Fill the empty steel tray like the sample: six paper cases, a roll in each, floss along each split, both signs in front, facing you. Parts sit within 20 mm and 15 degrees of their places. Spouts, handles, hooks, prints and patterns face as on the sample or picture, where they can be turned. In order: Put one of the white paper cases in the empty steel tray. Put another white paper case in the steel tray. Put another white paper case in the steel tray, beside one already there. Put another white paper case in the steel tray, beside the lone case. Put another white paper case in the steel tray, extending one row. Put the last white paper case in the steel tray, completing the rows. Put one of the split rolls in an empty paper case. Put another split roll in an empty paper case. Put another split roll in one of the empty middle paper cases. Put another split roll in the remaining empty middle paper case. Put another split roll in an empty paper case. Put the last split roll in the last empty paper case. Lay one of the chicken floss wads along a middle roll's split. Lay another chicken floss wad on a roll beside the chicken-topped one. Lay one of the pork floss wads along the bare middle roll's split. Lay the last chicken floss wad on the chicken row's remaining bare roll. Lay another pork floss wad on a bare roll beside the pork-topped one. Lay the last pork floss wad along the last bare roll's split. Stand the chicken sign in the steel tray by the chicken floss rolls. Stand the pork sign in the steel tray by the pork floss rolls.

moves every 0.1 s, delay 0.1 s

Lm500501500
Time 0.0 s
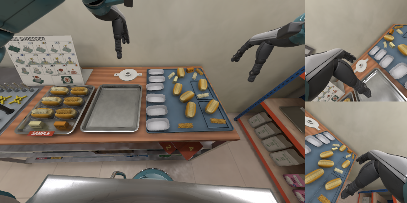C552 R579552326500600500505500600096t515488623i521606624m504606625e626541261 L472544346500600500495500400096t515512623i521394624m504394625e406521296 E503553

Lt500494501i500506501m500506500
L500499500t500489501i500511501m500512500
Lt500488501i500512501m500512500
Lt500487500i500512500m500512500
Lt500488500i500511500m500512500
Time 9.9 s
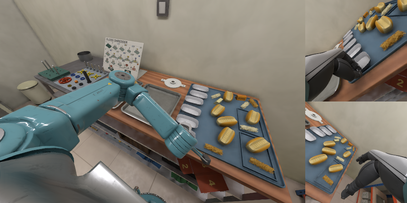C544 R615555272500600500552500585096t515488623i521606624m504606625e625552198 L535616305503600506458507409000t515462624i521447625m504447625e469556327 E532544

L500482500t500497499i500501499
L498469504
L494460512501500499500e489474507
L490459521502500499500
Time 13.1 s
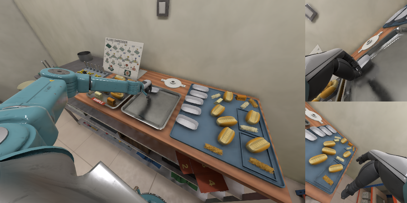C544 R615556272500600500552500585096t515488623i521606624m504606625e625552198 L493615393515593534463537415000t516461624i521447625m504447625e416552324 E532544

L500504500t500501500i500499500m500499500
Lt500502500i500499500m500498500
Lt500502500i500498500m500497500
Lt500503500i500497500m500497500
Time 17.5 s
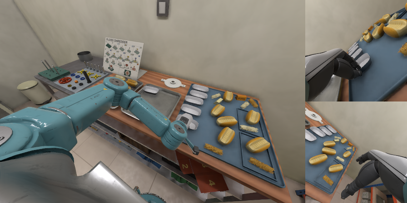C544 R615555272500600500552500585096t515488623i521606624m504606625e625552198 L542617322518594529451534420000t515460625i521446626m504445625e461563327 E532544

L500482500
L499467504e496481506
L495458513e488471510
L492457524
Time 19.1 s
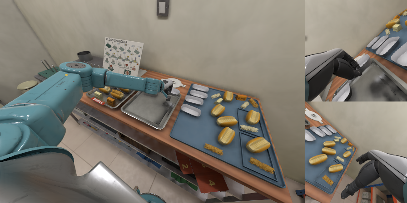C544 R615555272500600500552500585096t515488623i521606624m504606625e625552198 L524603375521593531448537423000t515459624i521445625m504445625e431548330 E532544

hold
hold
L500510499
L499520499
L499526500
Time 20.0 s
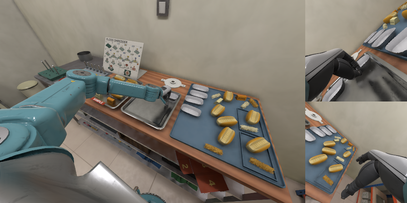C544 R615555272500600500552500585096t515488623i521606624m504606625e625552198 L524615376521593531448537423000t515459624i521445625m504445625e433557329 E532544

L500504500t500501500i500499500m500499500
Lt500501500i500499500m500498500
Lt500502500i500498500m500497500
Lt500503500i500497500m500497500
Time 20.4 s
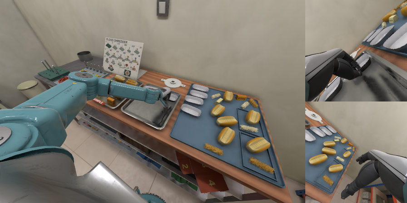C544 R615555272500600500552500585096t515488623i521606624m504606625e625552198 L524617376521593531448538423001t515461625i521444626m504444625e433557329 E532544

Lt500506500i500495500m500495500
Lm500497500
Li500498500
L500496500t500503500i500499500m500499500e501494501
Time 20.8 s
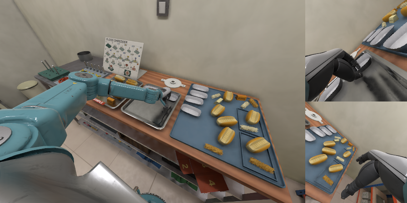C544 R615555272500600500552500585096t515488623i521606624m504606625e625552198 L524617376521593531448538423012t515466625i521439625m504439625e433557328 E532544

L501482499
L503467496t500501500
L511459487499500500500
L520460476499499501500e511480505
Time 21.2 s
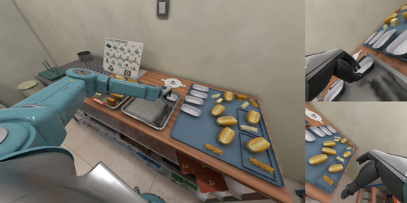C544 R615555272500600500552500585096t515488623i521606624m504606625e625552198 L525610375522593531448538423014t515468625i521439625m504439625e432553329 E532544

L528470466499499501500e522485506
L533482460499499501500e531493505
L535495457499499501500e537502503
L533504459499498501500e540506500
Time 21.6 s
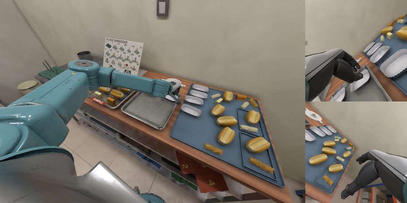C544 R615555272500600500552500585096t515488623i521606624m504606625e625552198 L535597362520593530449536422014t515468625i521439625m504439625e440547331 E532544

L528512465
L521513475499499501500
L511509487
hold
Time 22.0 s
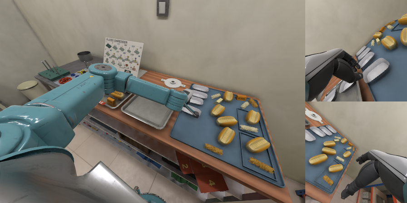C544 R615555272500600500552500585096t515488623i521606624m504606625e625552198 L547601348518594529450534420014t515468625i521439625m504439625e455551331 E532544

hold
L499500500
hold
L502502499
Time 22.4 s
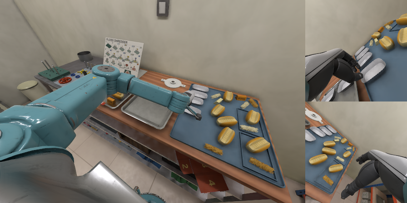C544 R615555272500600500552500585096t515488623i521606624m504606625e625552198 L548602347518594529450534420014t515468625i521439625m504439625e456552331 E532544

L510508494
L515517490
L513526492e516514495
L507530496t500495500i500504500m500504500e510514495
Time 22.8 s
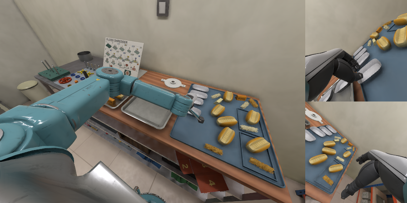C544 R615555272500600500552500585096t515488623i521606624m504606625e625552198 L551605344518594529450534420014t515468625i521439625m504439625e460554330 E532544

L502528499t500494500i500505500m500505500e505514495
L500520499t500494500i500506500m500505500e502511496
L500511500t500495500i500506500m500505500
Lt500495500i500506500m500505500
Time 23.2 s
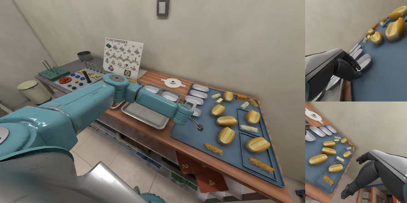C544 R615555272500600500552500585096t515488623i521606624m504606625e625552198 L553616343518594529450534420005t515463625i521443626m504443625e463560328 E532544

Lt500495500m500505500
Lt501496498i500503498m500501499
L500500500t501495498
hold
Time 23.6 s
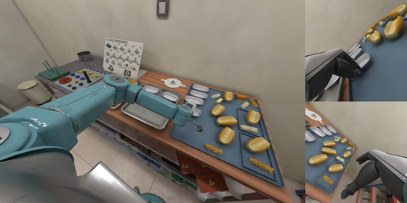C544 R615555272500600500552500585096t515488623i521606624m504606625e625552198 L553617343518594529450534420000t515461625i521447626m504447626e463560327 E532544

hold
L500485500
L498470501
L490459504e488476508
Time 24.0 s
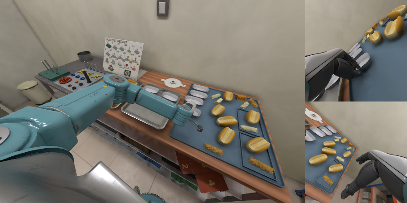C544 R615555272500600500552500585096t515488623i521606624m504606625e625552198 L553615343518594529450534420000t515460625i521446625m504446625e463559328 E532544

L481457509501499500500e479473509
L470461514501498500500e468476508
L462470518500498500500e459481506
L456480521500498500500e453487502
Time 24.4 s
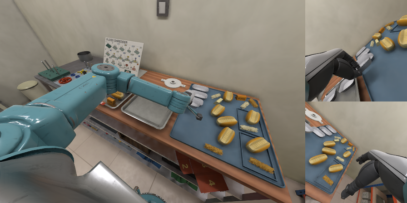C544 R615555272500600500552500585096t515488623i521606624m504606625e625552198 L545598347518594530451535420000t515460625i521446625m504446625e454549331 E532544

L453489523501497500500e452493498
L451495523501497500500e450493495
L451499523500497500500
L451501523500497500500
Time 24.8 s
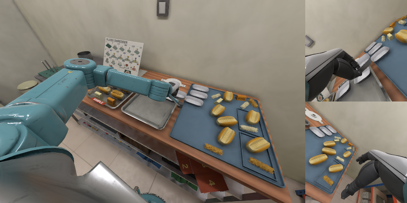C544 R615555272500600500552500585096t515488623i521606624m504606625e625552198 L526592356517593531454536419000t515460625i521446625m504446625e434545331 E532544

L451502523
L451505523501498500500
L452510523501497499500e462497481
L454516522501497499500
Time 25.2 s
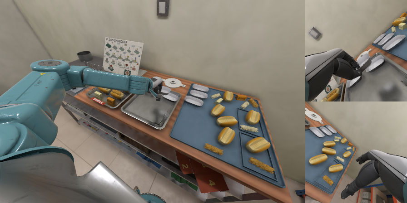C544 R615555272500600500552500585096t515488623i521606624m504606625e625552198 L505593366517593532457536417000t515460625i521446625m504446625e414545324 E532544

L457518520501497500500
L463520517
L471518514500499500500
L483511508
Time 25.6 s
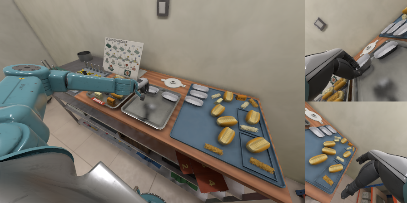C544 R615555272500600500552500585096t515488623i521606624m504606625e625552198 L487600374516593534460538416000t515460625i521446625m504446625e402545317 E532544

hold
hold
hold
hold
